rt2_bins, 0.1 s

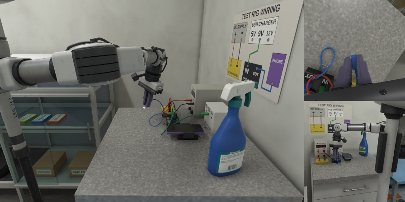R 666 296 91, -21 12 -97, -71 66 23, 11. Base. Camera 737 -463 373, -6 94 -34, 100 6 0

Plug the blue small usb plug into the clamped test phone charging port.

0 129 121 129 130 117 152 255 128 128 128
